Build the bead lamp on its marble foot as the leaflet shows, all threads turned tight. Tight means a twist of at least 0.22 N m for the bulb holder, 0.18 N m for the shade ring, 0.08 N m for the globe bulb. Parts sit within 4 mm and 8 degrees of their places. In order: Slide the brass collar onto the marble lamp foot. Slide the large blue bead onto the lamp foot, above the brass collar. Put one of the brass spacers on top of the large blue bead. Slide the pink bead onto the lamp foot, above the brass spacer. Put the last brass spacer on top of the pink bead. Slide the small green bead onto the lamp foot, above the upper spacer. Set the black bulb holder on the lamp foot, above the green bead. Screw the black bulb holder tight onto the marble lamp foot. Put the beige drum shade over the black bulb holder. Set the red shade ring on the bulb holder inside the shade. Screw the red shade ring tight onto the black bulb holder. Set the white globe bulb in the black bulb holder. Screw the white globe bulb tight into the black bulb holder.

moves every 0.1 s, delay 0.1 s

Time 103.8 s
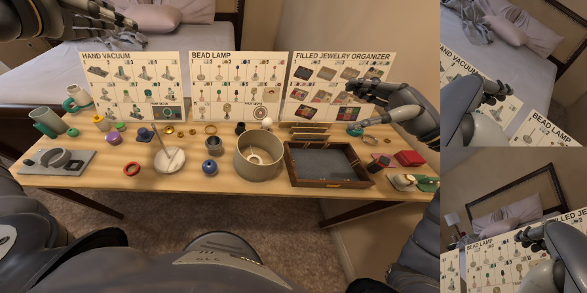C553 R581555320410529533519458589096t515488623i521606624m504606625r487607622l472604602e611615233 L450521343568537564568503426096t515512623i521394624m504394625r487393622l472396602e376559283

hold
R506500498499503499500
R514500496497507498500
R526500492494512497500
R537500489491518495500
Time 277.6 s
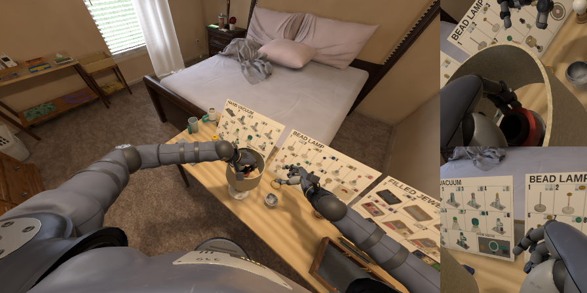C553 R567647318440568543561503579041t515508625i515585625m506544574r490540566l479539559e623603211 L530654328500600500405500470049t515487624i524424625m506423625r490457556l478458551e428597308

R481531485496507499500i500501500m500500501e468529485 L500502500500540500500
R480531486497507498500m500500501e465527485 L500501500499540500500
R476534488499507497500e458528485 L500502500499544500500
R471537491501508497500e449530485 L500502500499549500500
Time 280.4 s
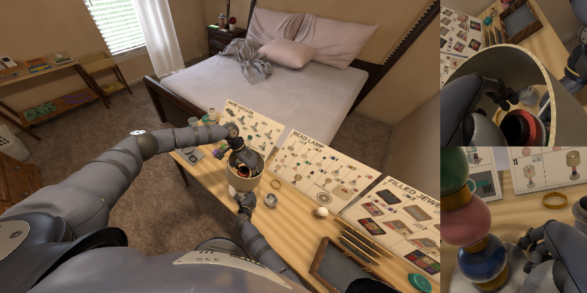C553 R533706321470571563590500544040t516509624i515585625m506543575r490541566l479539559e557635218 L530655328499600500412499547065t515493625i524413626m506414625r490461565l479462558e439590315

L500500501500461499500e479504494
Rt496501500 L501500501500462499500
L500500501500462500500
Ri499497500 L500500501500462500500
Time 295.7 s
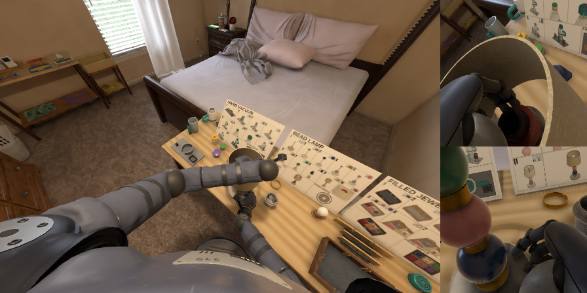C553 R532706321469571563590500544034t517513624i516581625m506543574r490541565l479539559e557635218 L529656328500600500548500412049t515484624i524420625m506420625r490460562l479461556e461614295

L500501501500549500500t502481497r500500497l500500498
L500501501499554500500e450480519
L500501500499555500500i499510499r500499497l500500498
L501501500499555500500e458471518
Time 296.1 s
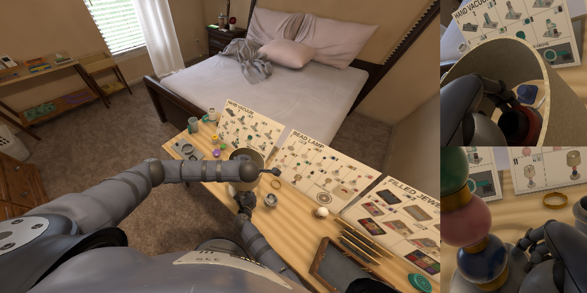C553 R533706321470572563590500544034t517513624i516581625m506543574r490541565l479539559e557635218 L529656328499600500483500401049t514485624i523421625m506421625r490460559l479460554e444608303

L501501500499555499500
L501501500499550499500t502482497m500510498r500499499l500499499
L501501499499544499500e490459521
L501501499499541499500i500509499m500509498
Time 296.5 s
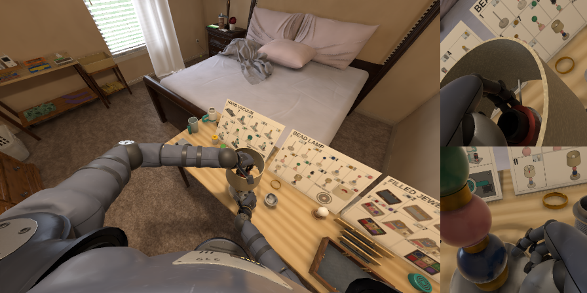C553 R533706321470572563590500544034t517513624i516581625m506543574r490541565l479539559e557635217 L529656328499600500417499444049t514485624i523421625m506421625r490459557l479460552e430595310

L500501500499536500500t503482497r499499499l500499499
L500501500499531500500
L501501500499529500500r500499499
L501501500500531500500
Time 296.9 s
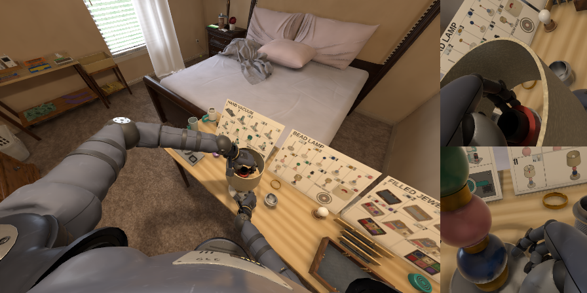C553 R533706321470572563590500544035t517513624i516581625m506543574r490541565l479539559e557635217 L528656328499600500400499495049t514485624i524421625m506421625r490458556l478458551e431579318

L501501500500534500500e514520495
L501501500499536500500e518526492
L500501499499541500500
L500501499500548500500
